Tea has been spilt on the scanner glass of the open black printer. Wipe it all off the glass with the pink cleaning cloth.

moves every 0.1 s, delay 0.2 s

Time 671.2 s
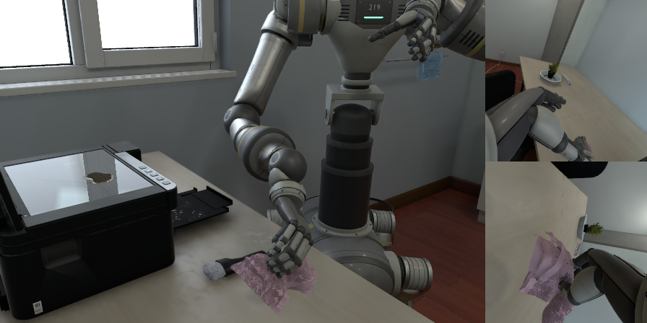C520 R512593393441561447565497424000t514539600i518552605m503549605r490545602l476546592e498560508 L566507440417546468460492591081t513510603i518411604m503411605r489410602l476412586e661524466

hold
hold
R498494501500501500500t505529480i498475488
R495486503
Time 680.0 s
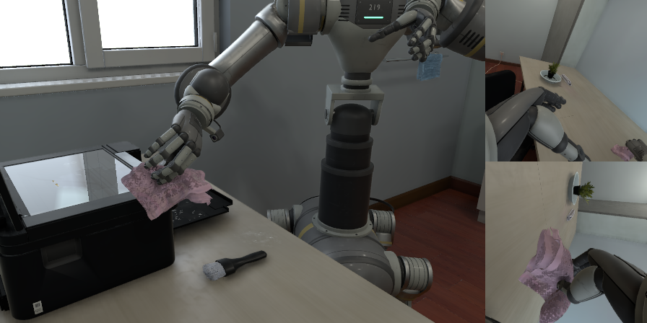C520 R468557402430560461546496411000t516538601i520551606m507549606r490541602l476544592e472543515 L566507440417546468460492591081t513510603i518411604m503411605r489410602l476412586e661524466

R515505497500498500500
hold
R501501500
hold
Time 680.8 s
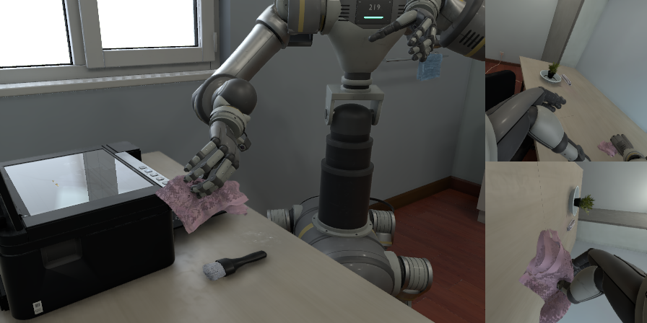C520 R481561400432560458551497414000t516538601i520551606m507549606r490541602l476544592e477547512 L566507440417546468460492591081t513510603i518411604m503411605r489410602l476412586e661524466

hold
hold
hold
hold
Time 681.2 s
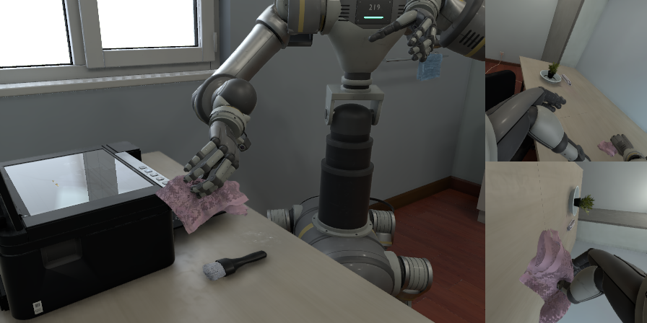C520 R480561400432560458551497414000t516538601i520551606m507549606r490541602l476544592e477547512 L566507440417546468460492591081t513510603i518411604m503411605r489410602l476412586e661524466

R494498500
R486495500500501500500
R474490501500503500500
R464488502500504500500
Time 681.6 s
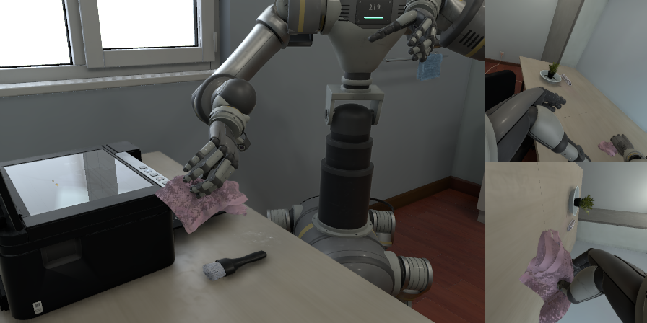C520 R480560400432560458551497414000t516538601i520551606m507549606r490541602l476544592e477547512 L566507440417546468460492591081t513510603i518411604m503411605r489410602l476412586e661524466

R455486505499504501500
R451487509499504501500
R450490516500504500500
R452494523500504500500
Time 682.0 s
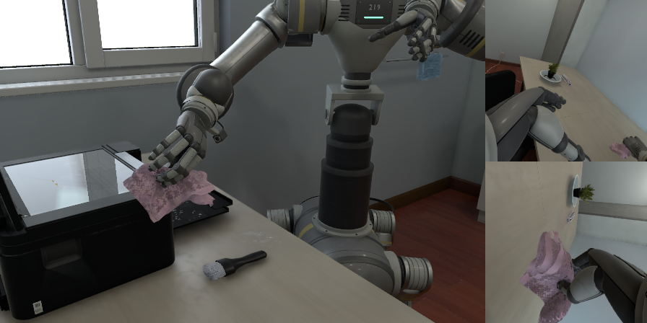C520 R465555401430560461546497411000t516538601i520551606m507549606r490541602l476544592e471541514 L566507440417546468460492591081t513510603i518411604m503411605r489410602l476412586e661524466

R455497528500503500500
R458500532500503500500
R458502533500503500500e485482533
R459503534500503501500e488482531
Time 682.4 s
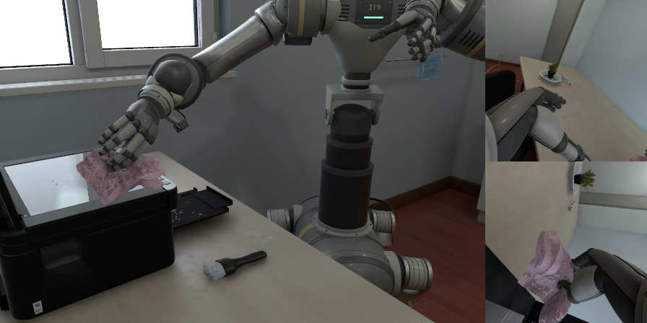C520 R443552410428560465541497409000t516538602i520551606m507549606r490541602l476544592e462533524 L566507440417546468460492591081t513510603i518411604m503411605r489410602l476412586e661524466

R459502533500503501500e490480530
R459500533e492481528
R459502534500503500500e494483525
R459503533500503500500e496486522
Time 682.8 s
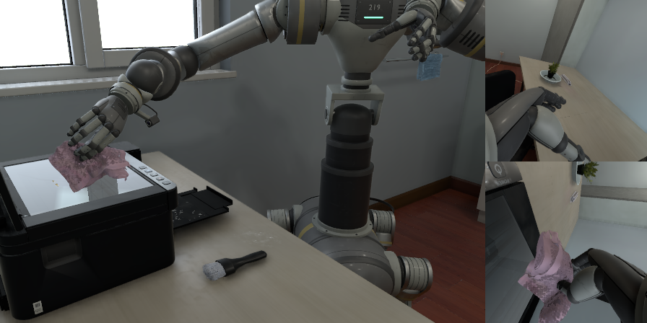C520 R425553425426559468537496407000t516538602i520551606m507549606r490541602l476544592e456524538 L566507440417546468460492591081t513510603i518411604m503411605r489410602l476412586e661524466

R460504532500503500500e497487519
R463508530500503501500
R474515521
R485522513501501500500
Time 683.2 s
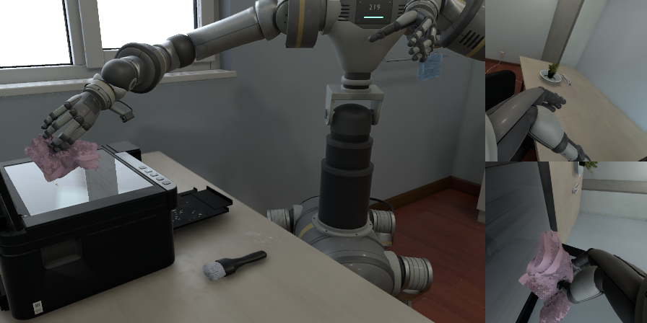C520 R407554440425559470534496406000t516538602i520551606m507549606r490541602l476544592e454517548 L566507440417546468460492591081t513510603i518411604m503411605r489410602l476412586e661524466

R493527506
R498527501500501500500
R503521496
R507513491
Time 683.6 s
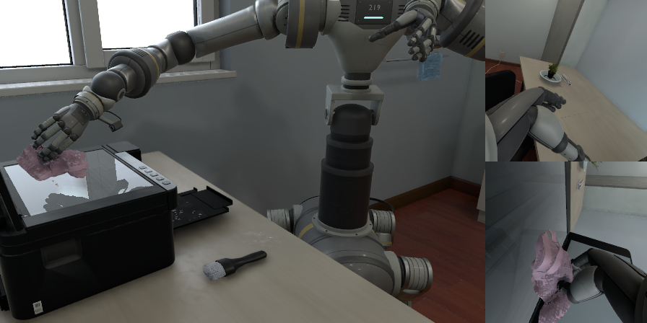C520 R399563446424559472533497406000t516538602i520551606m507549606r490541602l476544592e454516549 L566507440417546468460492591081t513510603i518411604m503411605r489410602l476412586e661524466

R513507484
R518504478
R520503474
R521502473
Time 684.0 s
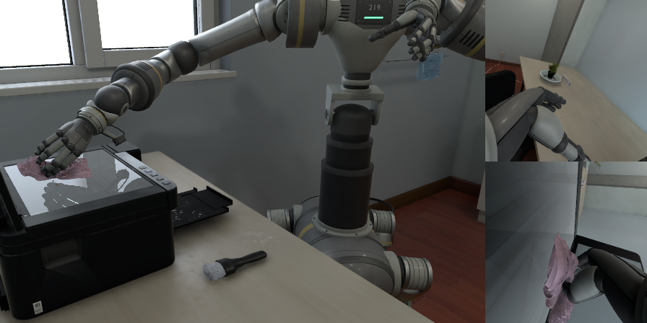C520 R402569442424558472532496405000t516538602i520551606m507549606r490541602l476544592e456524545 L566507441417546468460492591081t513510603i518411604m503411605r489410602l476412586e661524466

R521500474
R520497476
R519486479
R519473482
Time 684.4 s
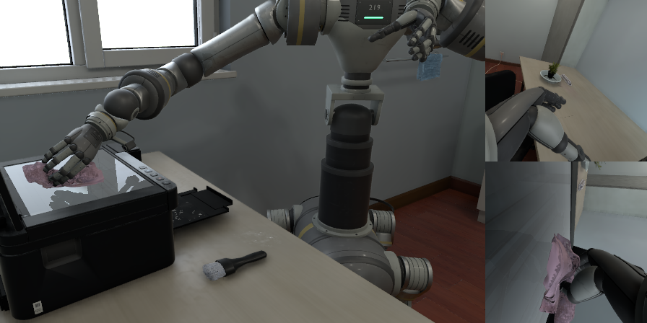C520 R410569431424558472532497405000t516538602i520551606m507549606r490541602l476544592e459531538 L566507440417546468460492591081t513510603i518411604m503411605r489410602l476412586e661525466

R525467481500499500500
R533469478500498500500
R540479476500497500500e508509481
R545489475500497499500
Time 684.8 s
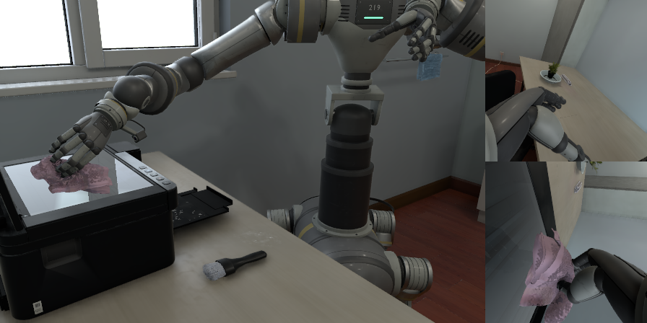C520 R420559422424559472532497405000t516538602i520551606m507549606r490541602l476544592e460532532 L566507440417546468460492591081t513510603i518411604m503411605r489410602l476412586e661524466

R547494476500497499500
R547497477500496500500
R549502480500495500500
R550506483500495500500
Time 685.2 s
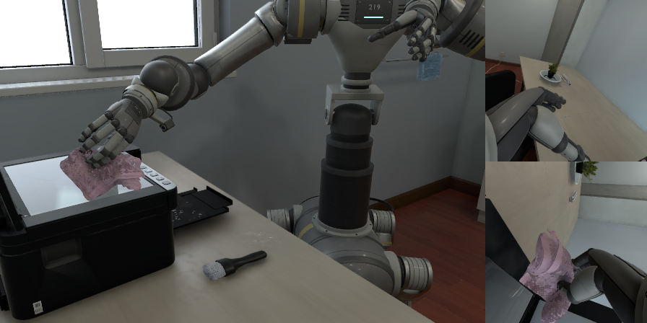C520 R439553412426559469536497407000t516538602i520551606m507549606r490541602l476544592e465537523 L566507440417546468460492591081t513510603i518411604m503411605r489410602l476412586e661524466

R550510486500494499500
R549513489500494499500
R546513491500494500500
R541512492500495500500
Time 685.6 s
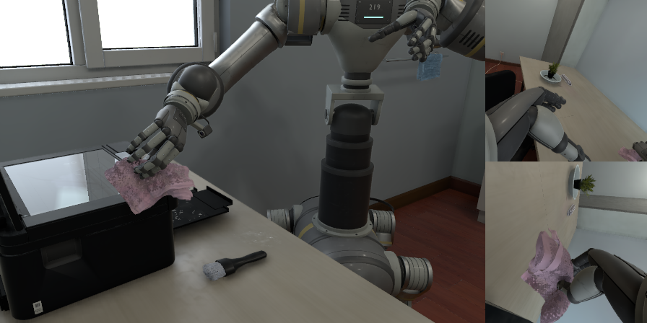C520 R461555404429560463544497410000t516538601i520551606m507549606r490541602l476544592e472544516 L566507440417546468460492591081t513510603i518411604m503411605r489410602l476412586e661524466

R530508494500497499500
R518505496500498499500
R508502498
R502501500
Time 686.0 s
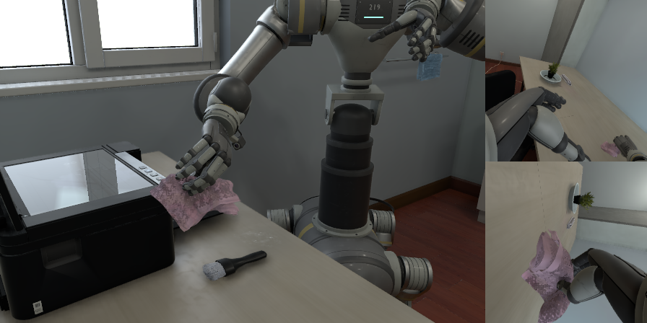C520 R478560400432560458550496413000t516538601i520551606m507549606r490541602l476544592e479549512 L566507440417546468460492591081t513510603i518411604m503411605r489410602l476412586e661524466

hold
hold
hold
hold
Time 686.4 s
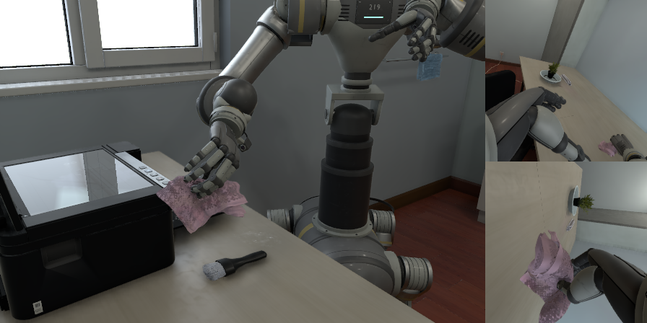C520 R481561400432560458551496414000t516538601i520551606m507549606r490541602l476544592e480550512 L566507440417546468460492591081t513510603i518411604m503411605r489410602l476412586e661524466

hold
hold
hold
hold
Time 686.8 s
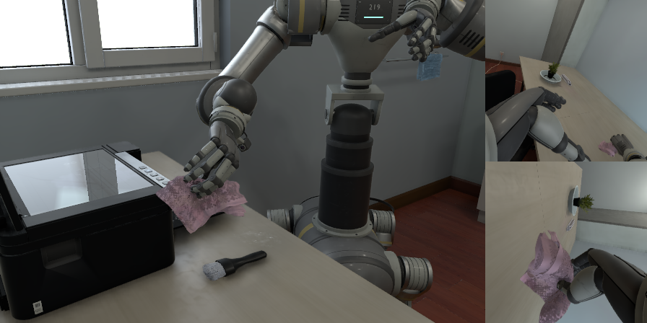C520 R481560400432560458551496414000t516538601i520551606m507549606r490541602l476544592e480550512 L566507440417546468460492591081t513510603i518411604m503411605r489410602l476412586e661524466

hold
hold
hold
hold
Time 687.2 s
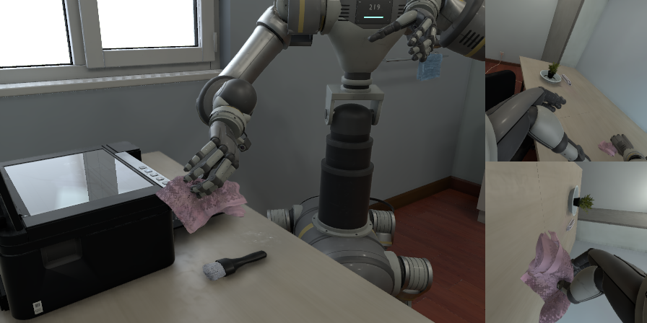C520 R480561400432560458551496414000t516538601i520551606m507549606r490541602l476544592e480550512 L566507440417546468460492591081t513510603i518411604m503411605r489410602l476412586e661524466

hold
hold
hold
R505503499500499500500
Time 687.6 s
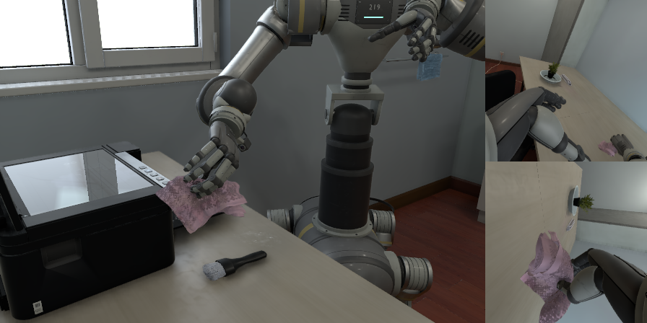C520 R480561400432560458551496414000t516538601i520551606m507549606r490541602l476544592e480550512 L566507440417546468460492591081t513510603i518411604m503411605r489410602l476412586e661524466

R512507498500498500500
R522513496501497500500
R530520494501496500500
R536526492500494500500
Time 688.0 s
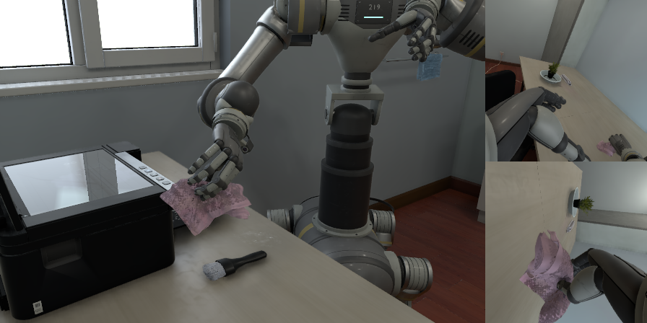C520 R483562399433560457552496415000t516538601i520551606m507549606r490541602l476544592e481551512 L566507440417546468460492591081t513510603i518411604m503411605r489410602l476412586e661524466

R538531492500493500500
R536535493500494499500
R533538494500496499500t503531479
R527543496500496500500
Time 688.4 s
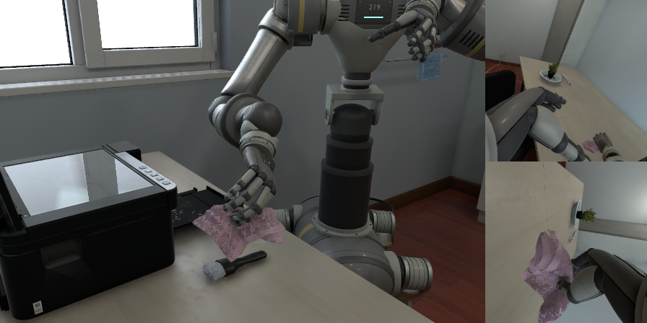C520 R498573396437561452559497419000t516538601i520551606m507549606r490541602l476544592e489556509 L566507440417546468460492591081t513510603i518411604m503411605r489410602l476412586e661524466

R520546497500496500500
R512547498l501499500
R506544498500499500500
R503535500
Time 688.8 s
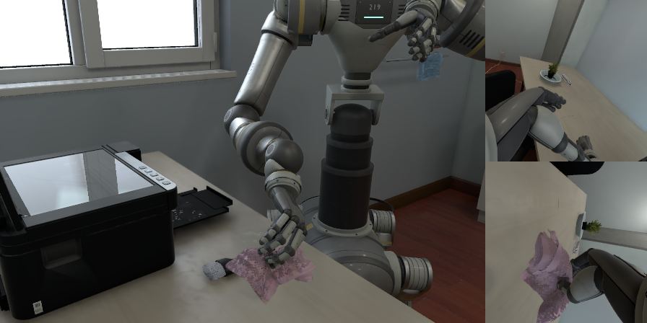C520 R510591394440561448564496423000t516538602i520552606m507549606r490541602l476544592e499561509 L566507440417546468460492591081t513510603i518411604m503411605r489410602l476412586e661524466

R501525500
R499518500
R499513500
R500508500t501520489i497482492m497490495r499505500l499505501
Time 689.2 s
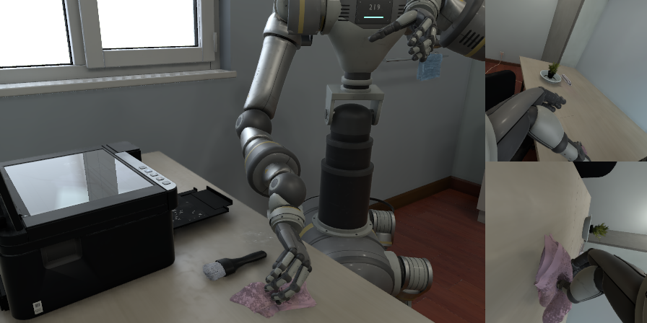C520 R512607393441561448564497423000t516539602i520552606m507549606r490541602l477543592e507564508 L566507440417546468460492591081t513510603i518411604m503411605r489410602l476412586e661524466

Rt498498500i498497498m496502498r500510500l499510501
R500503501t497481503i498508499m497511499r500518500l499517500
Rt498477503i498510499m498513499r501514500l500516499
Rt499475502i499511499m499512499
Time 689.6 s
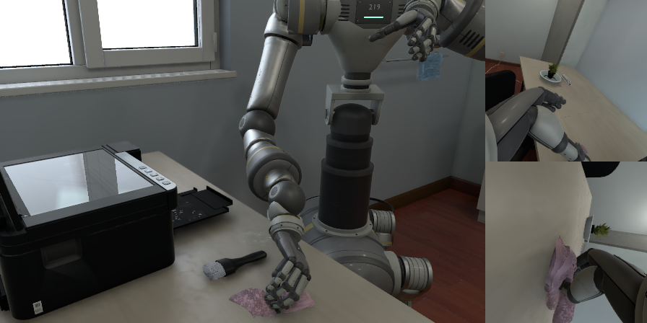C520 R512610393441561447564496423000t515538601i519552606m505550606r489545602l476547593e508564508 L566507441417546468460492591081t513510603i518411604m503411605r489410602l476412586e661524466

Rt500480501i500505500m500505500r500506500l501506499
Rt502485500i500501500m500501500
Rm500499500
Rt503496500i500499500
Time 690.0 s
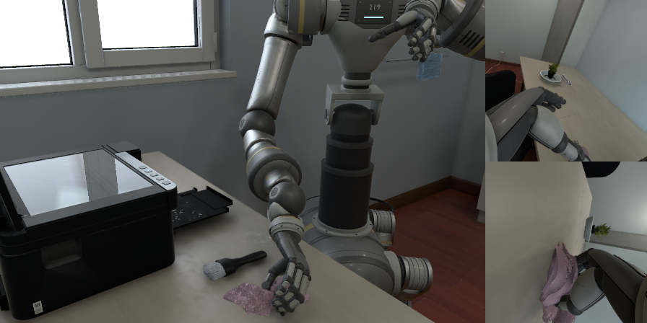C520 R512611393441561447564496423035t511515604i518563605m503563605r490560602l477563592e508564508 L566507440417546468460492591081t513510603i518411604m503411605r489410602l476412586e661524466

Rt503501500m500499500
Rt502504501
Rt502506501
Rt502506501
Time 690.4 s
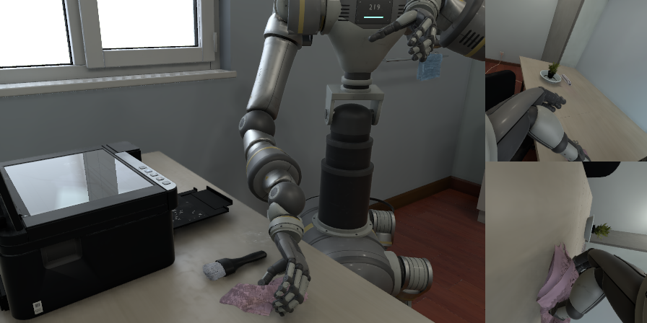C520 R512611394441561448564497423042t512507604i518562605m503562605r490562602l477564591e508564508 L566507440417546468460492591081t513510603i518411604m503411605r489410602l476412586e661524466

R500498500t502500500i500506500m500506500r500506500l500506500
R500493500t502498500l500507500
R500487500t501499500i500504500m500504500r500504500l500504500
R500481502t500498500i500504500m500504500r500504500l500504500
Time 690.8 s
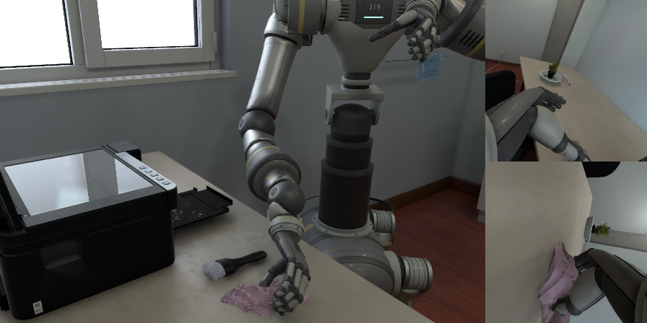C520 R512610394441561448564497423039t513511605i518563605m503563605r490563602l477565592e508564508 L566507440417546468460492591081t513510603i518411604m503411605r489410602l476412586e661524466

R502475506t499499500r500502500l500502500
R503467511t499496500i500506500m500506500r500505500l500505500
R504461515t499499500i500502500m500502500r500502500l500501500
R504460517t499496500i500504500m500504500r500504500l500503500
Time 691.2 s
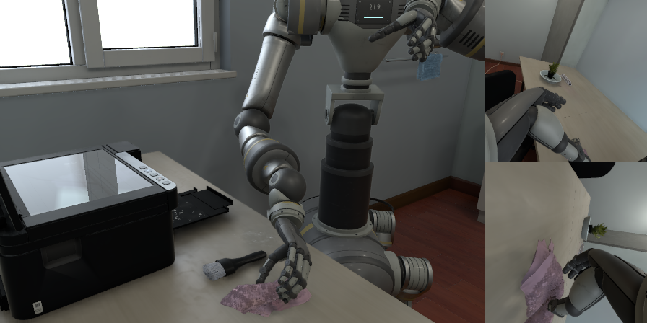C520 R512602395441561448564497423047t514509605i518569605m503569605r490569602l477572592e504564510 L566507440417546468460492591081t513510603i518411604m503411605r489410602l476412586e661524466

R504465515t499495500i500505500m500505500r500505500l500502500
R503476510
R501486506l500503499
hold
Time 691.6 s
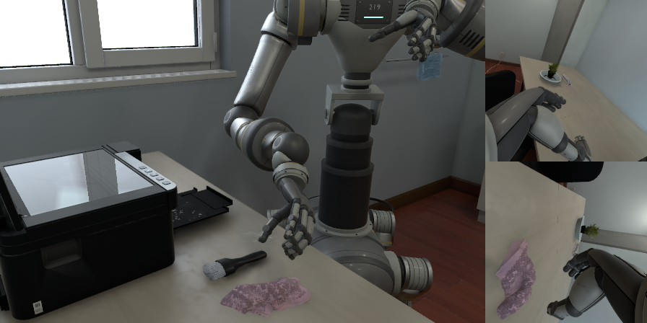C520 R514586402441561447564496424056t513505605i518574605m503574605r490574602l477576592e497563515 L566507440417546468460492591081t513510603i518411604m503411605r489410602l476412586e661524466

R500498501
R500500500
hold
hold
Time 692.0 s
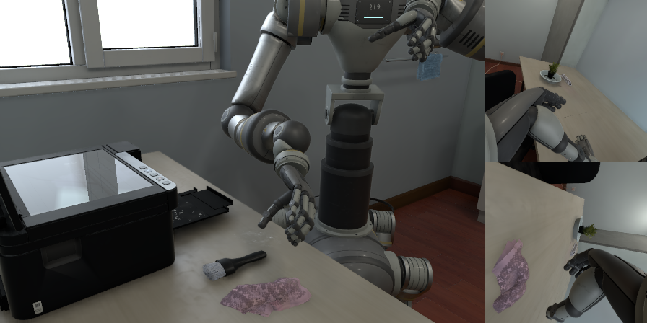C520 R514582403441561448564496423062t512502605i518576605m503577605r489576602l477578591e496562516 L566507440417546468460492591081t513510603i518411604m503411605r489410602l476412586e661524466

hold
hold
hold
hold
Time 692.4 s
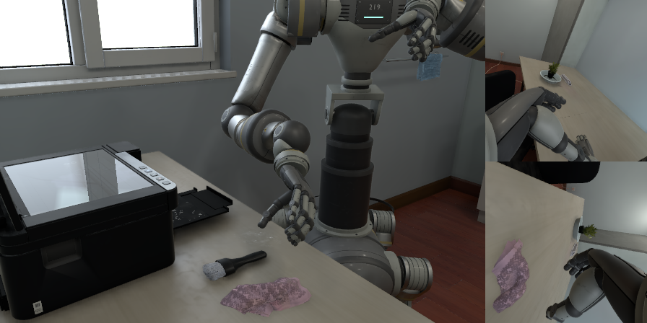C520 R514582403441561448564496423062t512502605i518576605m503577605r489576602l477578591e496562515 L566507440417546468460492591081t513510603i518411604m503411605r489410602l476412586e661524466

hold
hold
hold
hold
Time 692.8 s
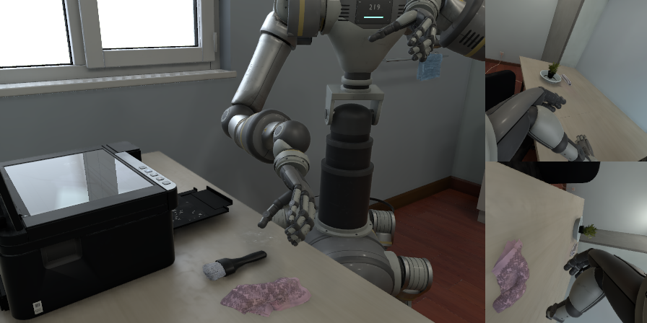C520 R514582403441561448564496423062t512502605i518576605m503577605r489576602l477578591e496562515 L566507440417546468460492591081t513510603i518411604m503411605r489410602l476412586e661524466

hold
hold
hold
hold
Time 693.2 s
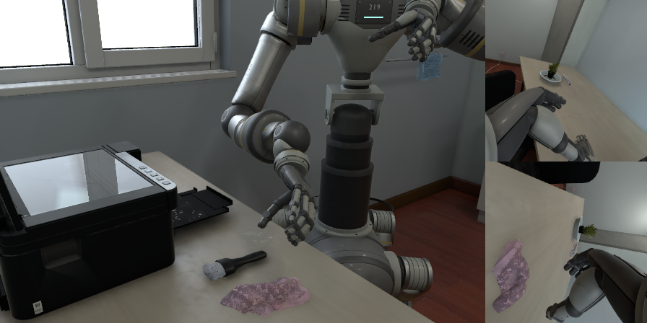C520 R514582403441561448564496423062t512502605i518576605m503577605r489576602l477578591e496562515 L566507440417546468460492591081t513510603i518411604m503411605r489410602l476412586e661524466

hold
hold
hold
hold
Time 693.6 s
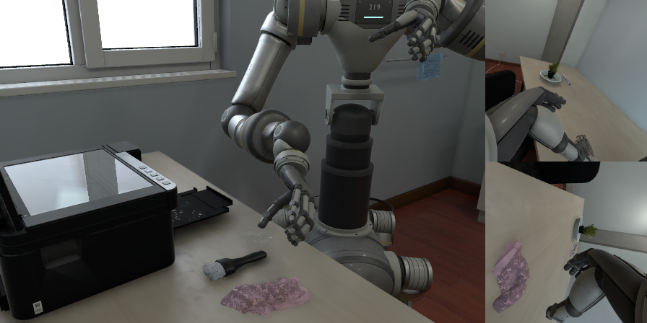C520 R514582403441561448564496423062t512502605i518576605m503577605r489576602l477578591e496562515 L566507440417546468460492591081t513510603i518411604m503411605r489410602l476412586e661524466

done
